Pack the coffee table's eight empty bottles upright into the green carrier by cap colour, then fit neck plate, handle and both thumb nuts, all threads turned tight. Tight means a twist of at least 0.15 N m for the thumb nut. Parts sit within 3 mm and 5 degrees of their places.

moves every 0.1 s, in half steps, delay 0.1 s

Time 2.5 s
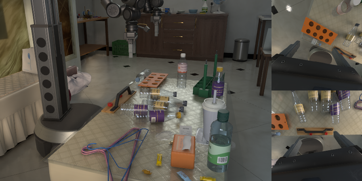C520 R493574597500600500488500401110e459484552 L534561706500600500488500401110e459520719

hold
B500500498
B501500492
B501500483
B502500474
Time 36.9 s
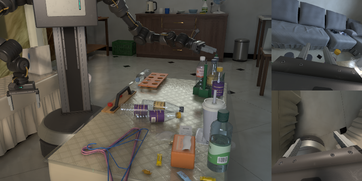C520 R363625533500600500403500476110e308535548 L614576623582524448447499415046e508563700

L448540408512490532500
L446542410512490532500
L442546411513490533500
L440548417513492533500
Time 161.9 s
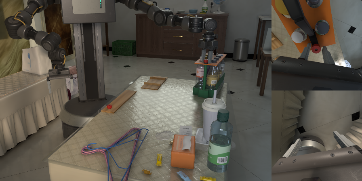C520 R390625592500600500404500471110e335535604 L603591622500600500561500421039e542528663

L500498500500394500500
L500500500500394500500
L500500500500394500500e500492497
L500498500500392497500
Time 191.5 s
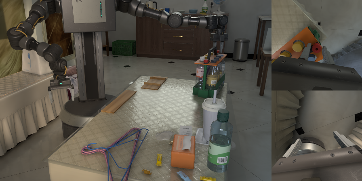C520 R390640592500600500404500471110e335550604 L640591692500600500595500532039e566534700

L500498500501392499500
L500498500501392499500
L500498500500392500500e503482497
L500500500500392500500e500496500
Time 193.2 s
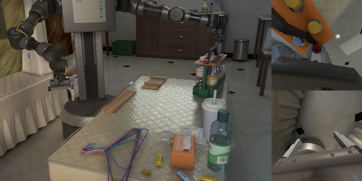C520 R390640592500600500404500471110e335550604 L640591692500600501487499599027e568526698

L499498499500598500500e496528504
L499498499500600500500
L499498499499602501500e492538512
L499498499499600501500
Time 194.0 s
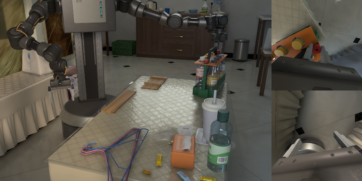C520 R390640592500600500404500471110e335550604 L640591692500600501595500531027e565538702

L497498497500600500500
L499500499500600503500
L499500499500600503500
L499498499499600501500
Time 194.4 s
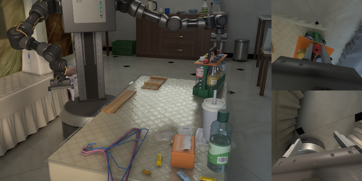C520 R390640592500600500404500471110e335550604 L640591692500600501587500450027e564543706

L499498499499600501500
L499498499500594500500
L499498499500558500500
hold
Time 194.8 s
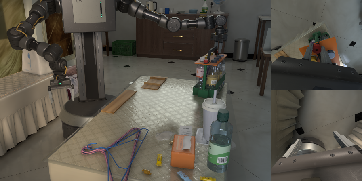C520 R390640592500600500404500471110e335550604 L640591692500600500535500406026e564544707

hold
hold
L497498497500498500512
hold
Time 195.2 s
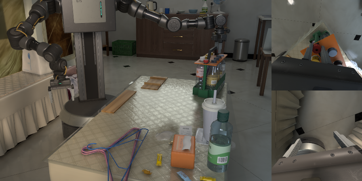C520 R390640592500600500404500471110e335550604 L640591692501600500531500405026e564544707

hold
L499498499
hold
hold
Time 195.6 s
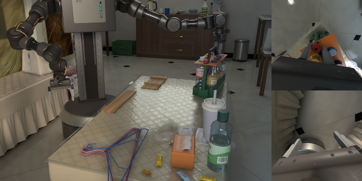C520 R390640592500600500404500471110e335550604 L640591691500600501532500405038e564544707

L503500500500492500500
L503500497500476500500
L503500497500450500500
L501500499500418500500
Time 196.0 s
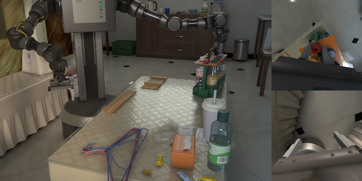C520 R390640592500600500404500471110e335550604 L641591691500600501543500410038e565543707

L500500500500398500500
L500500500500392500500
L500500500500392500500e501488490
L500498500501390499500
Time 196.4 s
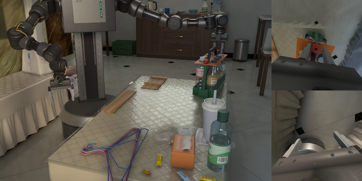C520 R390640592500600500404500471110e335550604 L641591691500600500596500472038e565540704

L500498500501392499500
L500500500500392500500
L500500500500392500500
L500498500501392499500
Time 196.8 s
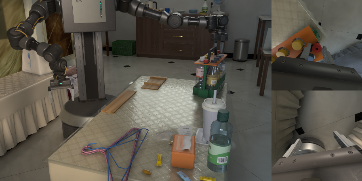C520 R390640592500600500404500471110e335550604 L641591691500600500591500542038e566536702

L499498501501392499500
L499498501500392500500e505468491
L500498500500392500500
L500500500500392500500
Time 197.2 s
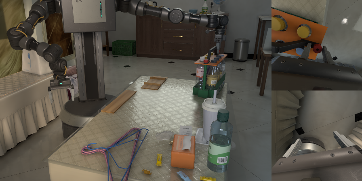C520 R390640592500600500404500471110e335550604 L641591691500600500523500597038e568527699

L500500500500416500500e500498500
L500500500500458500500
hold
hold
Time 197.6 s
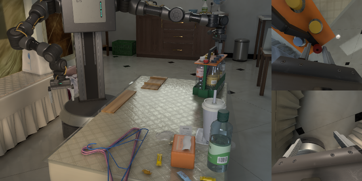C520 R390640592500600500404500471110e335550604 L641591691500600500485500599038e568526699

L500498500501500499483
hold
hold
hold
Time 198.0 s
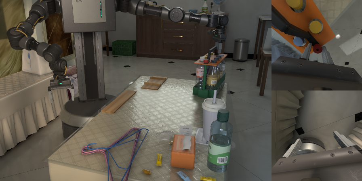C520 R390640592500600500404500471110e335550604 L641591691500600501485499599028e567527698

hold
hold
L499500499499508501495
L499500499499542501500
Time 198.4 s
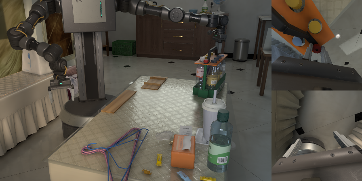C520 R390640592500600500404500471110e335550604 L641591691500600501485499599026e567527698

L499500499499578501500
L499500499499596501500
L499500499500600500500
L499500499500600500500e494536510
